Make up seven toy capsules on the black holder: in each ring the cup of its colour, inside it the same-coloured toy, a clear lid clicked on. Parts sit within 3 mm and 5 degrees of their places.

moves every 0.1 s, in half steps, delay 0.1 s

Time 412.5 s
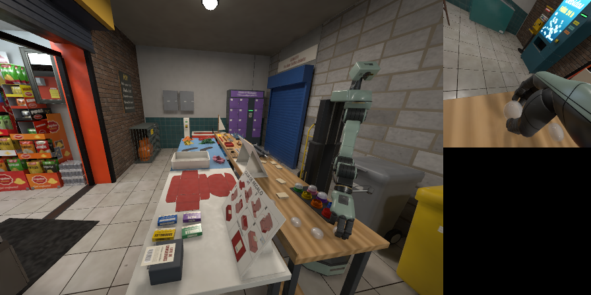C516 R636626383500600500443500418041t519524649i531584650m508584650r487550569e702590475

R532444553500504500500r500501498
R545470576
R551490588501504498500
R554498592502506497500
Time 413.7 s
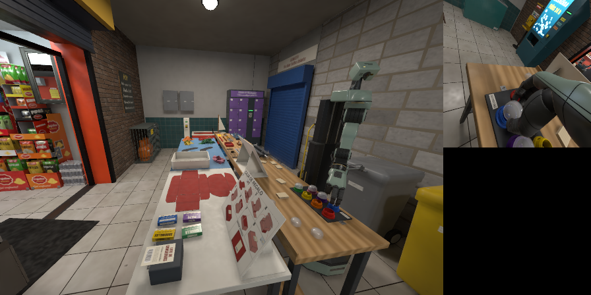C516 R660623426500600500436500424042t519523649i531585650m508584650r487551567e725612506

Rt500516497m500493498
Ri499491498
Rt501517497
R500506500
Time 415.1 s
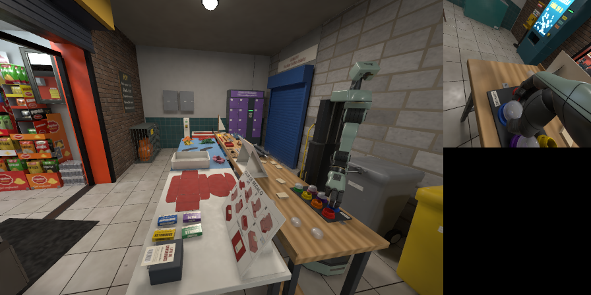C516 R660626426500600500436500423041t519524649i531584650m508584650r487551568e726612507

R500512500i497479494m500482493
R500522500r500501499
R500530500
R502536501
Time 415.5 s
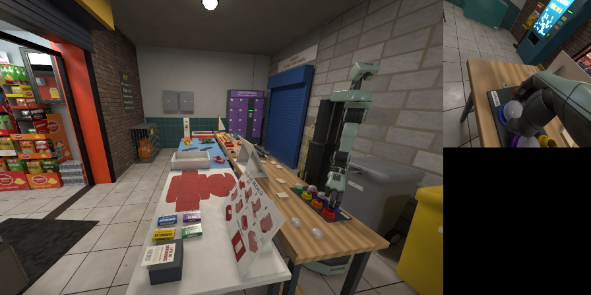C516 R660627426499600499436499423041t519523649i531584650m508583649r487552567e726612508

R500534500
R500530500
R502518501
R502502501
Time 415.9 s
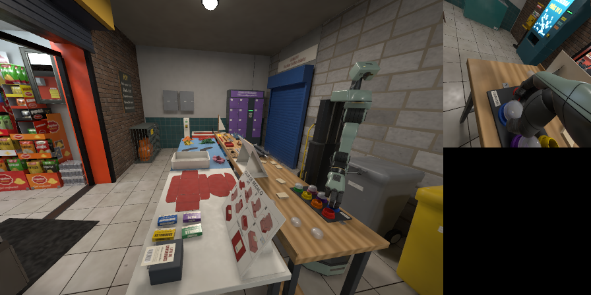C516 R660627426499600499436499423041t519523649i531584650m508583649r487552567e726612507

R502490501
R502482501
R502482501t503534491i498483496m499486495
Rt502529493i498486497m499488497
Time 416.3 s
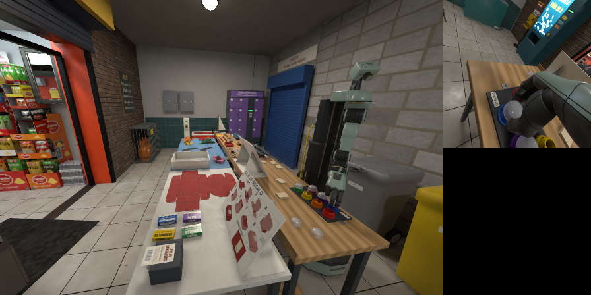C516 R660624426500600500436500423041t519523649i531584650m508583649r487552567e725612506

hold
hold
hold
hold
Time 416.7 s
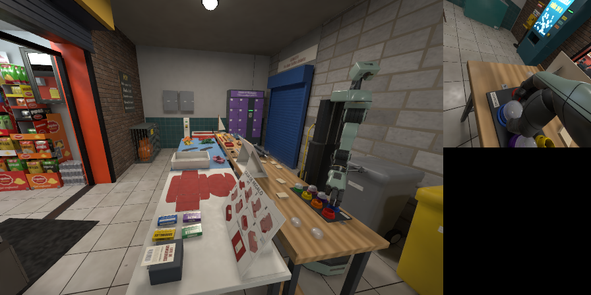C516 R660624426500600500436500423042t519523649i531585650m507584650r487552567e725612506

R500506500
R500512500i498484496m500487495
R500514500
R500512500t501522496i499488498m500490497
Rt500508499i500496499m500497499
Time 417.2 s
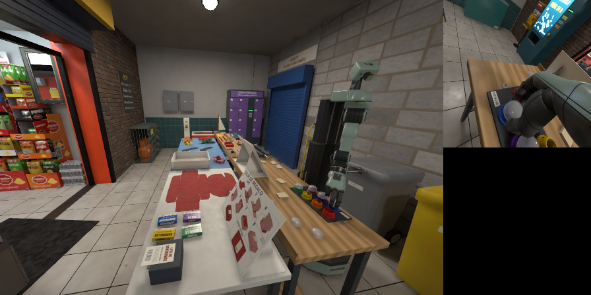C516 R660626426500600500436500423042t519523649i531584650m507583650r487552567e726612507

Rt500501500i500501500m500501500
R500504500t500500499
Ri500501500m500501500
Rt501500500i500501500m500501500
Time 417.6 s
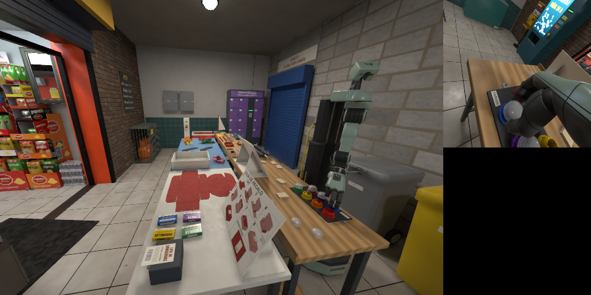C516 R660626426500600500436500423045t519521648i531586650m507585650r487552567e726612507

Rt500498500i500504500m500503500
Rt500497500i500507500m500507500r500498503
Rt500498500i500505500r500497507
Rt500501500i500502500m501503500r500497508
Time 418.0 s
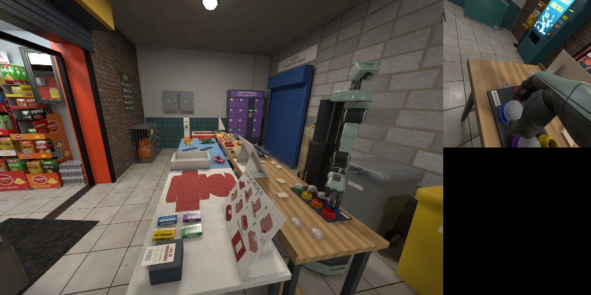C516 R660627426500600500436500423053t519519648i531591650m507590650r487551569e726612507

Rt500502500r500498508
Ri500499500r500499506
Rt500502500r500500504
hold
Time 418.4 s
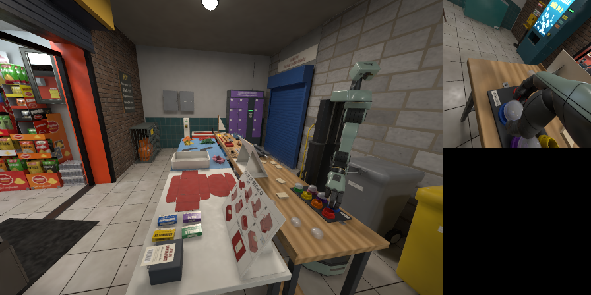C516 R660627426500600500436500423052t519520648i531592650m508591650r487548578e726612507

hold
hold
R498484499t500497500i500503500m500504500
R496466495
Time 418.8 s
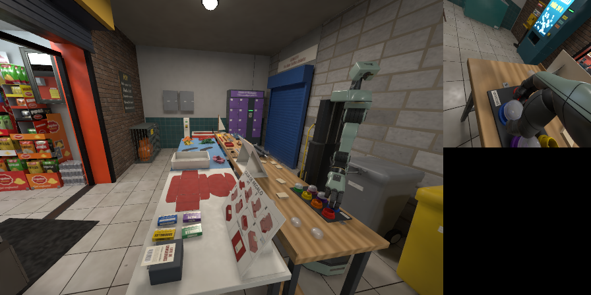C516 R660626426500600500436500423051t519521648i531591650m508591650r487548579e726612507

R478454483m500503500
R459452468500502500500
R440468452
R426488440500504500500
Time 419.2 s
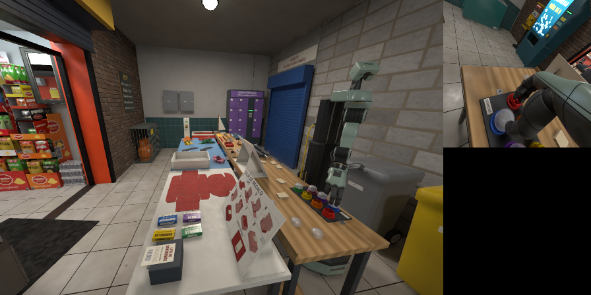C516 R654617421500600500435500424057t519518648i531594650m508595650r487548579e716607497

R421498437500506500500
R419498436
R421498437499504502500
R420500439
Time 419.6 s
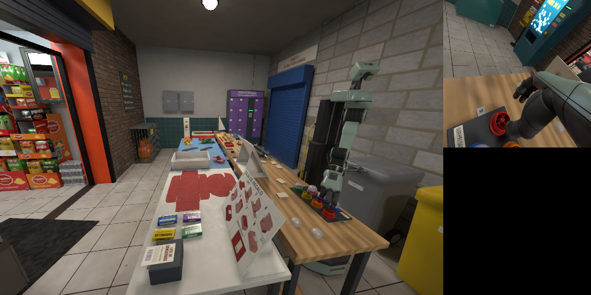C516 R637616406501600501433501426057t519518648i531594650m508595650r487548579e704597485

R421500440498504503500
R423500441498506503500
R430504445
R438510451496504503500
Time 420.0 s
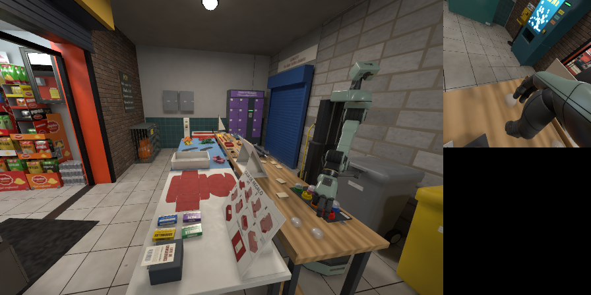C516 R620616393501600501430502428057t519518648i531594650m508595650r487548579e693583475

R460518469
R483524486
R496518495
hold
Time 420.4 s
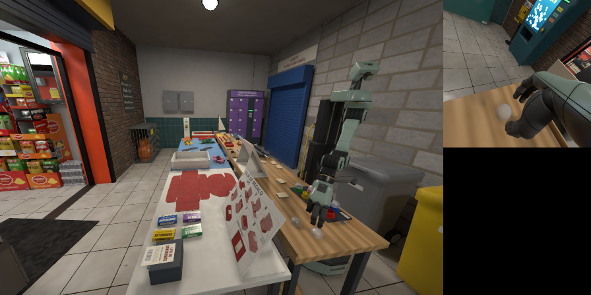C516 R612620387501600500430501429057t519518648i531594650m508595650r487548579e689578472

hold
R500516496
R500532491
R500546488
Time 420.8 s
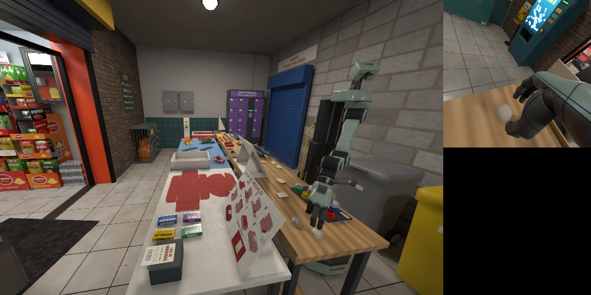C516 R612623386500600500430500429057t519518648i531594650m508595650r487548579e690578472

R498550487
R498544492
R499532497
R502516501
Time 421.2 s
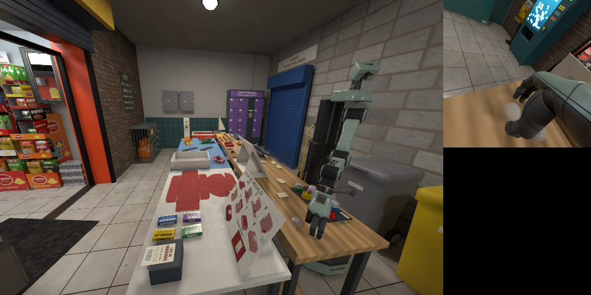C516 R612633384500600500430500429057t519518648i531594650m508595650r487548579e690577471

hold
hold
Rt500502500i500498500m500498500
Rt500505500i500495500m500495500
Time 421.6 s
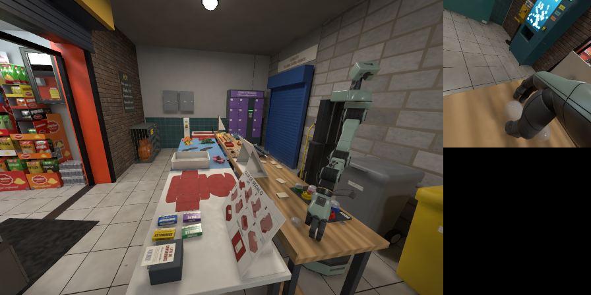C516 R612634384500600500430500429057t519518648i531594650m508594650r487548579e690578471

Ri500494500
R499500502t500504500i500494500m500495500
Rt500504500i500494500m500495500
R500500500t500499500i500494500m500495500
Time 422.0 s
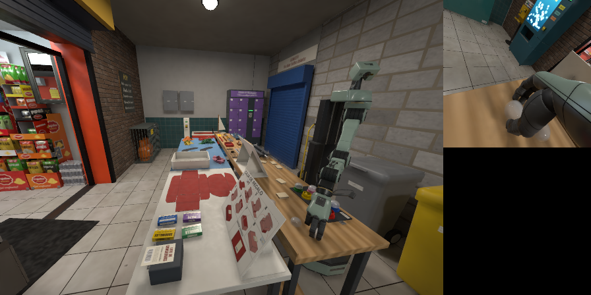C516 R612634384500600500429500429046t519522648i531587650m508588650r487548579e690578471

Rt500500501i500498500m500499500
Rt501507499i499497499m500499499r500500499
Rt501514498i499496499m500497499r500500496
Rt501517497i499494498m500494498
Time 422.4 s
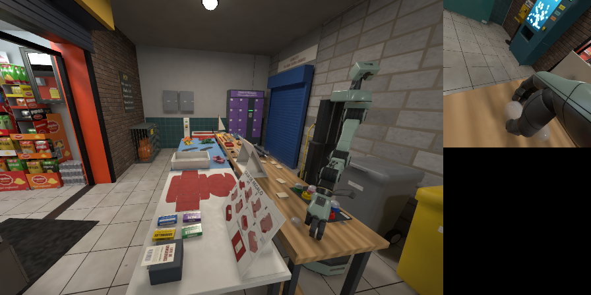C516 R612634384500600500429500429044t519523649i531586650m508587650r487548578e690578471

Rt501514497i499493498r500500496
Rt501515497i499491498m500491498r500500497
Rr500500497
Rr500501497
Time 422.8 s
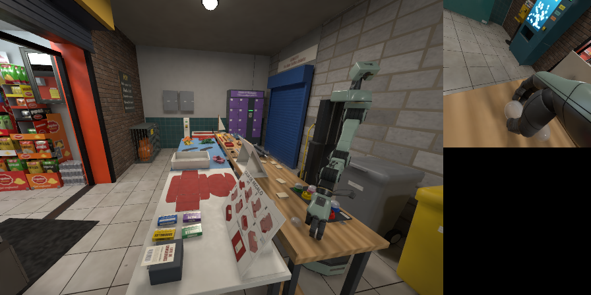C516 R612634384500600500429500429041t519525648i531585650m508586650r487549573e690578471

Rr500501497
R500496500
R500482500r500501497
R501462503
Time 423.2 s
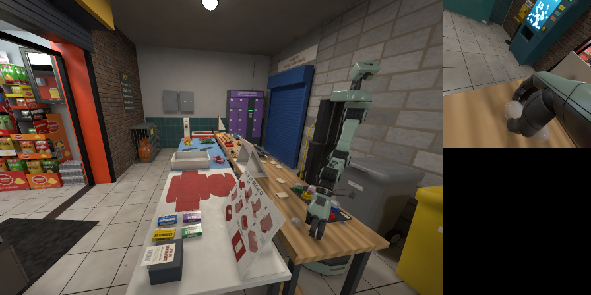C516 R612632384500600500429500429041t519525648i531585650m508586650r487550570e690578471

R507440513500502500500
R512428527t502515498r500501498
R519444547501504498500
R526472568501504498500
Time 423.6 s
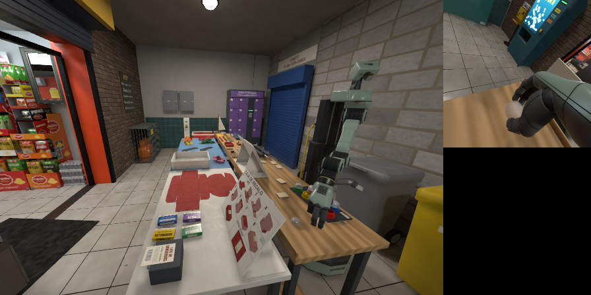C516 R614619390500600499428499431041t519525649i531585650m508586650r487551567e692582474

R531490579503506499500
R536496591503506499500
R540500600501506498500
R542502601502508497500
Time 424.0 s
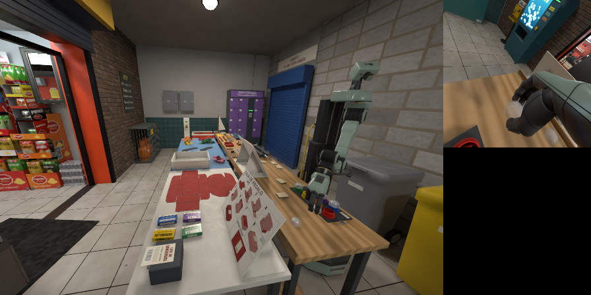C516 R622617409499600499425498434041t520525649i531585650m508585650r487551567e700596487

R541502603502508497500
R542504601504508497500
R540504600504508497500
R540502600501506498500
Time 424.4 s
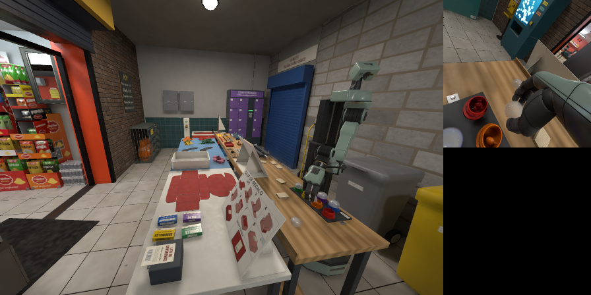C516 R630618432499600499421499439041t520525649i531585650m508585650r487551567e709605500

R539504598501506498500
R536512591504506497500
R528520569504506497500
R514530536
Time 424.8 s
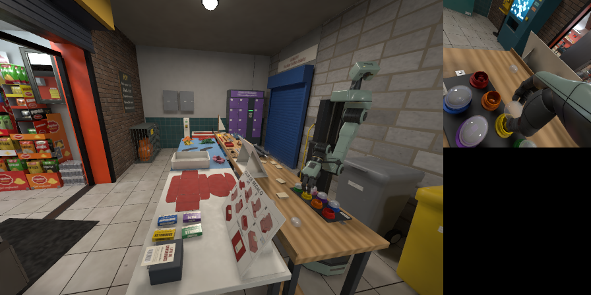C516 R637620451499600499418499442041t520524649i531585650m508585650r487551567e719611511

R505528512
R501516503
hold
hold
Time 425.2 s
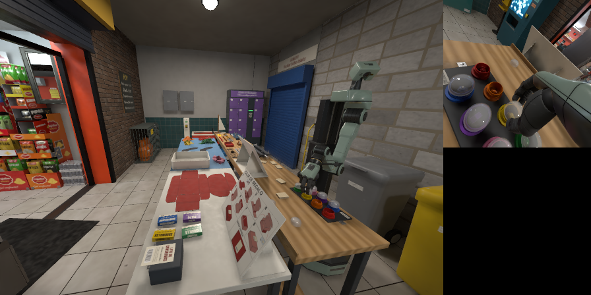C516 R638623452500600500418500443042t520524649i531585650m508586650r487551567e721612513

hold
R500506500
R497512501
R497514501
R500512500
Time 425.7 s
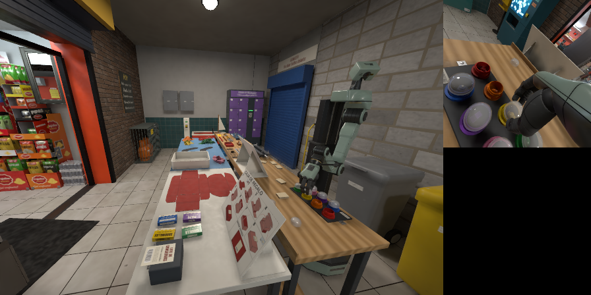C516 R638625453500600500418500443043t520523649i531585650m508586650r487551567e722612513

hold
R502504501
hold
hold
Rt501527494i499488498m499489497r500500501
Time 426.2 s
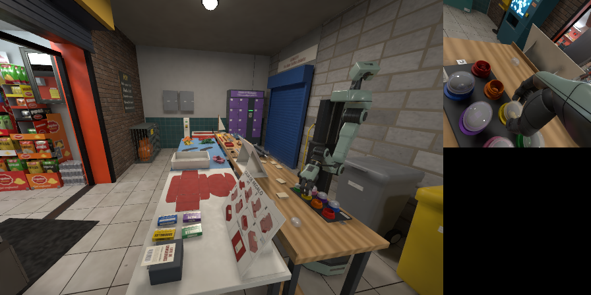C516 R638626453500600500418500443043t520523649i531585650m508586650r487551567e722613513

Rt503538488i498482496m499483494
Rt503539488
R500506500t503540487i498480495m499481494
R500514500m499480493
R500522500r500501499
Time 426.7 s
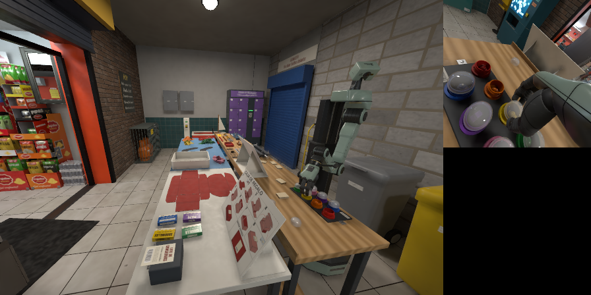C516 R638626453500600500418500443041t519525649i532585650m507586650r487551568e722613514

R500530500
R499536502t504539488i496479495m500481494
R499536502
R499532502
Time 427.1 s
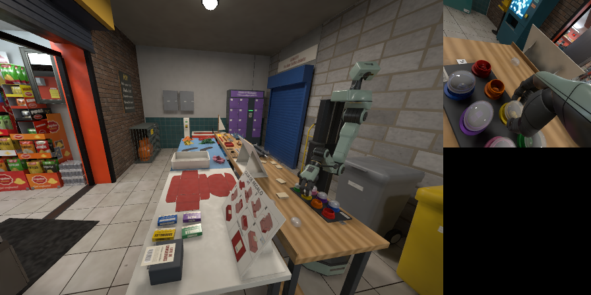C516 R638627452499600499418499443041t519525649i532584650m507585649r487552567e723613514

R499518502
R499504502
R499492502
R499482502
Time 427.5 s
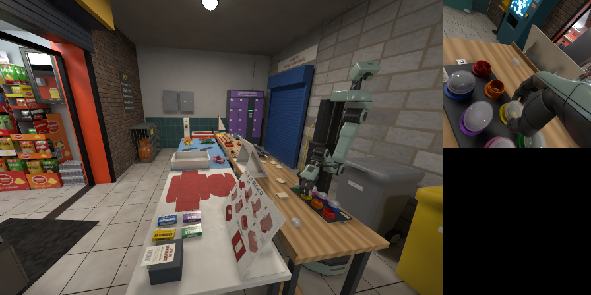C516 R638626452500600500418500443041t519525649i531584650m507586650r487552567e722613513

R501482503
R502490501
hold
hold
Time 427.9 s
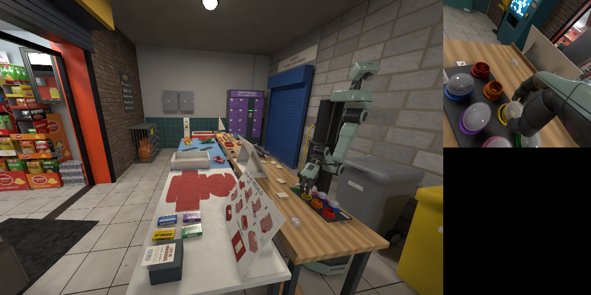C516 R638624453500600500418500443041t518525649i531584651m507586650r487552567e721612513

hold
hold
hold
R500508500
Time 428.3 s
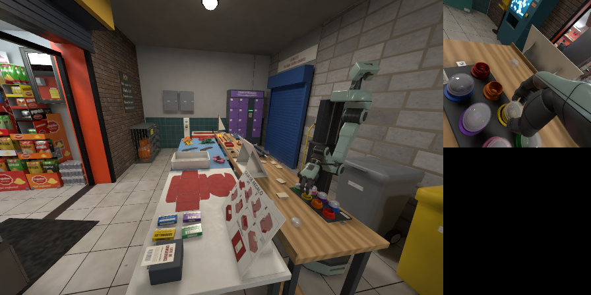C516 R638624453500600500418500443041t518525649i531584651m507586650r487552567e721612513

R500516500
R500518500
R501518503t504530492i498484496m500485495
R499512502t501510499i499495499m500495499
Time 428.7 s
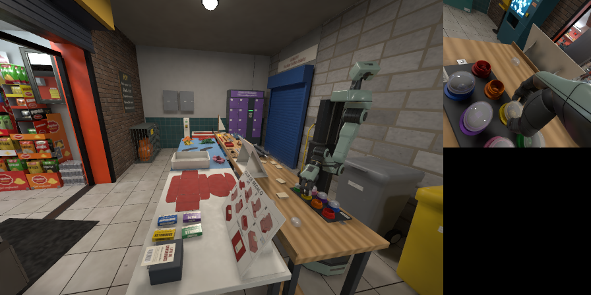C516 R638626452500600500418500443041t519524649i531584650m507585650r487552567e722613514

Rt499500500i500501500m500501500
Rt499500500
Rt500500499i500501500m500501500
Ri500501500m500501500
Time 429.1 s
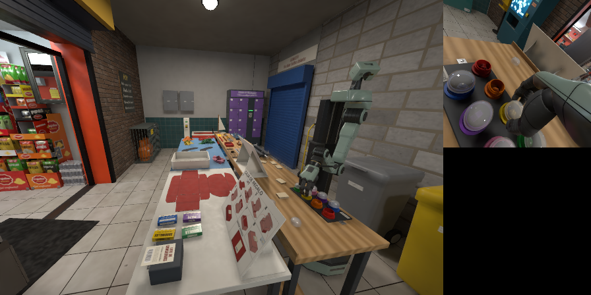C516 R638627453500600500418500443046t519522649i531586651m507587650r487552567e723613514

Rt500498500i500503500m500503500
Rt500496500i499508500m500506500r500498503
Rt500497500i499506499r500497507
Rt501500500i500502499m501502500r500497508
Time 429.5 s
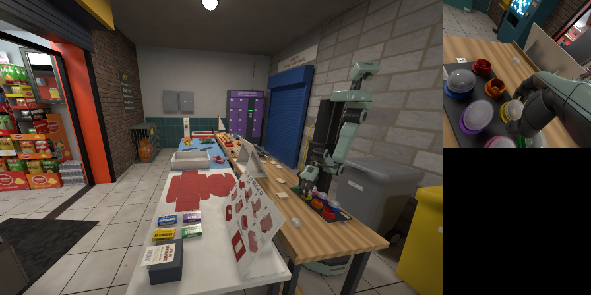C516 R638628453500600500418500443055t519519648i531593650m507592650r487550570e723613514

Rt501502500m501499500r500498508
Rr500499506
Ri500499500r500500504
Rt500501500
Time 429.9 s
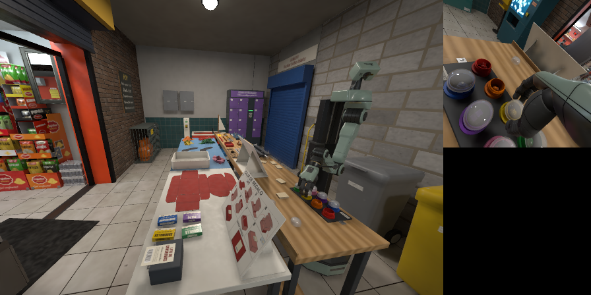C516 R638628453500600500418500443052t519520648i531591650m508591650r487548579e723613514

hold
R500496500t500498500i500502500m500502500
R500482500t500497500i500503500m500503500
R496466495m500503500
R480452478
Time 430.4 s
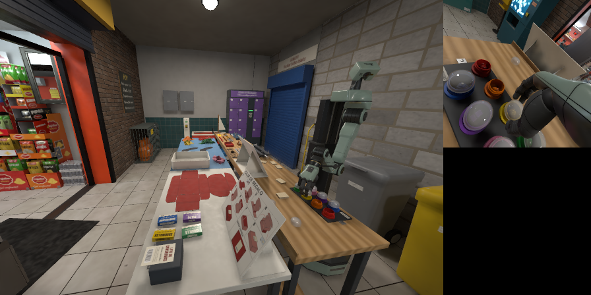C516 R637625453500600500418500443055t519519648i531593650m508593650r487549579e721612513

R464448457500498500500
R447466438500496500500
R436488425500496500500
R432496421500496500500
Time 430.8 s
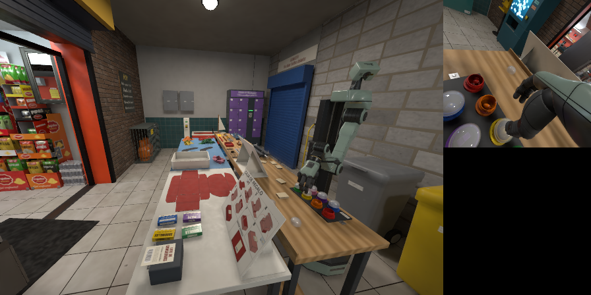C516 R629617442500600500419500441057t519518648i531594650m508594650r487549579e708605502

R430498420499496502500
R429500421499496502500
R431500422499496502500
R434500422498496503500
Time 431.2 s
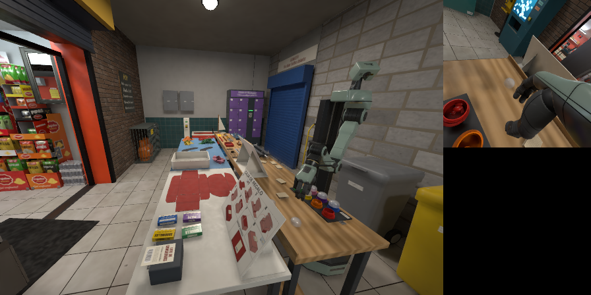C516 R614616424501600501421502439057t519518648i531594650m508594650r487549579e694594490

R435500424496496503500
R438502431496496503500
R446508437
R464518457498498503500
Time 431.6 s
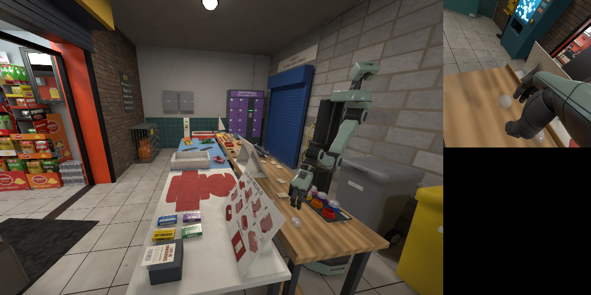C516 R600617407501600501423502436057t519518648i531594650m508594650r487549579e684580480

R483526481
R496520495
hold
hold
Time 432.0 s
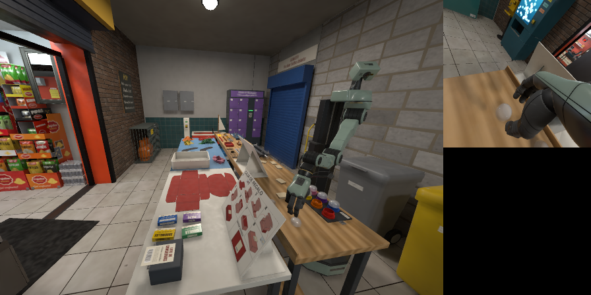C516 R596620403501600500424501436057t519518648i531594650m508594650r487549579e683578479

R500502500
hold
R499512497
R499526493
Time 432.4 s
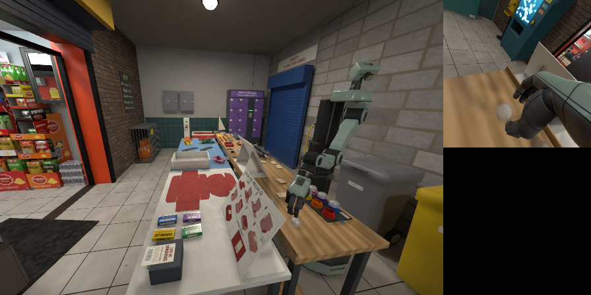C516 R596621403500600500424500436057t519518648i531594650m508594650r487549579e683578479

R500540488
R498550487
R498548492
R499536497
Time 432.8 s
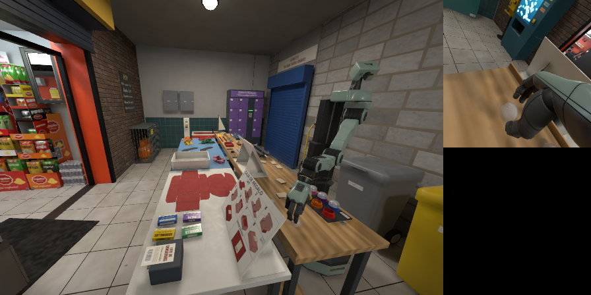C516 R596630400500600500424500436057t519518648i531594650m508594650r487549579e683577478

R500518500
R502506501
hold
Rt500502500i500499500m500499500
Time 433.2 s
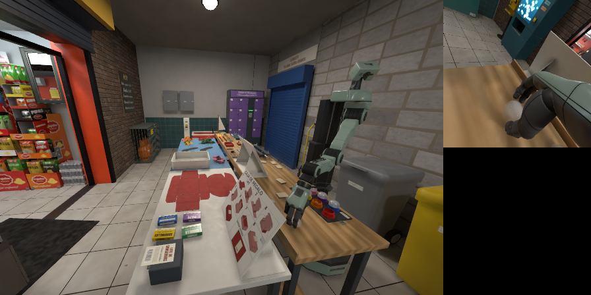C516 R596634400500600500424500436057t519518648i531594650m508594650r487549579e683577478

Rt500505500i500496500m500495500
Rt500505500i500495500
Rt500505500m500495500
Rt500504500i500496500m500495500
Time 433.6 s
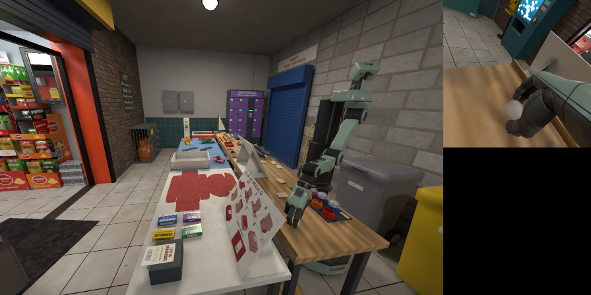C516 R596634400500600500424500436049t519522648i531590650m508590650r487549579e683577478

Ri500496500m500495500
Rt500498500i500496500m500500499
Rt500501500i499500500m500499499
Rt501508499i499499500m500496499r500500499
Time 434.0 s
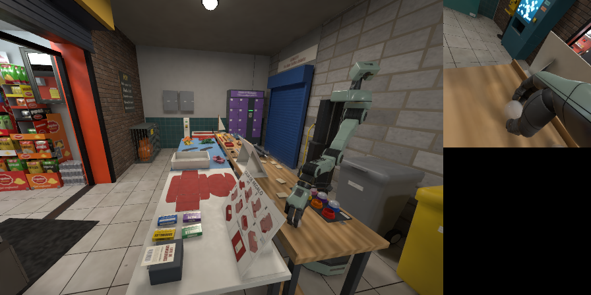C516 R596634400500600500424500436046t519522649i531587650m508588649r487549579e683577478

Rt501515498i499496500m500493499r500500496
Rt501516497i500494499m500492498
Rr500500496
Rt501515497i499492498m499490497r500500497
